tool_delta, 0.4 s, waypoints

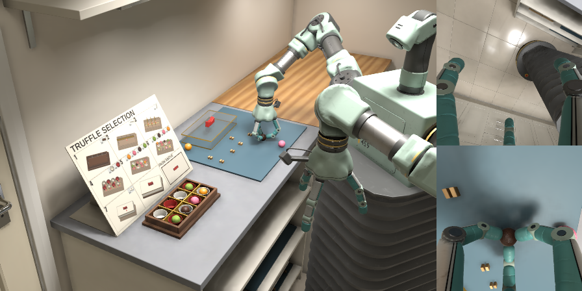R 176 916 1647, 0 100 0, 36 0 -93, 21, tips 0 -20 132, 15 9 132, -16 9 133. L 227 627 827, 0 100 0, -40 0 92, 142, tips 0 82 147, 71 -41 147, -71 -41 147. Base. Camera 1786, 0 50 87, 100 0 0

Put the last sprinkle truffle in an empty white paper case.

R499500462500500500485t500503498i497498497m506497497 L500500500500500500500 B500500500
